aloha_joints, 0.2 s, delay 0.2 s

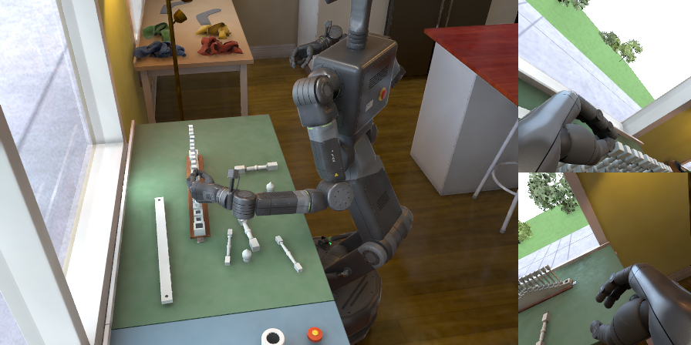R joints 1 52 16 105 110 -75 14, 370 -295 1077, -22 84 -50, 97 25 0, 24, tips 15 27 124, 24 66 125, 6 66 125, -10 40 66, -22 39 59. L joints -25 4 60 110 102 -55 14, 271 470 994, 79 -61 -6, -61 -79 3, 0, tips 15 -42 124, 24 -50 125, 8 -52 126, -10 -41 61, -21 -40 55. Torso joints 376. Base. Camera -608 1332 1893, 48 -65 -59, -81 -59 0
[-0.440, 0.075, 1.052, 1.927, 1.787, -0.964, 0.250, 0.00, 0.015, -0.042, 0.124, 0.024, -0.050, 0.125, 0.008, -0.052, 0.126, -0.010, -0.041, 0.061, -0.021, -0.040, 0.055, 0.013, 0.900, 0.280, 1.830, 1.927, -1.316, 0.239, 0.25, 0.015, 0.027, 0.124, 0.024, 0.066, 0.125, 0.006, 0.066, 0.125, -0.010, 0.040, 0.066, -0.022, 0.039, 0.059, 0.376, 0.000, 0.000, 0.000]

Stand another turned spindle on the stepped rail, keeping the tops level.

[-0.465, 0.100, 1.064, 1.968, 1.763, -0.956, 0.325, 0.19, 0.015, -0.028, 0.124, 0.025, -0.065, 0.126, 0.007, -0.065, 0.125, -0.010, -0.040, 0.064, -0.021, -0.039, 0.058, 0.012, 0.901, 0.282, 1.831, 1.929, -1.317, 0.240, 0.25, 0.016, 0.027, 0.124, 0.024, 0.067, 0.125, 0.006, 0.067, 0.125, -0.010, 0.040, 0.066, -0.021, 0.039, 0.058, 0.376, 0.000, 0.000, 0.000]
